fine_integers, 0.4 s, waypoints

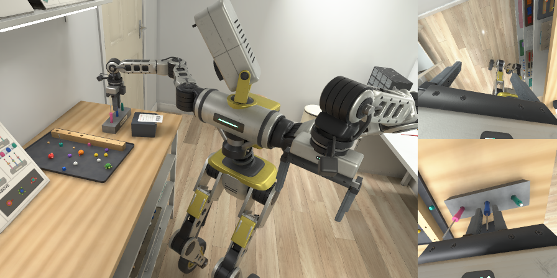R 28 -680 90, 0 0 -100, -88 -48 0, 23. L 384 348 374, 0 0 -100, 0 -100 0, 110. Base. Camera 859 404 742, -72 -46 -52, -58 81 10
2804,-67978,9015,27037,-15973,31,2311,38438,34765,37400,-31413,-9,-6,11000,0,0,0

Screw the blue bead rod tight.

2803,-67986,9009,26964,-16084,28,1531,38444,34774,37393,-31414,-10,-6,11000,-21,1,0
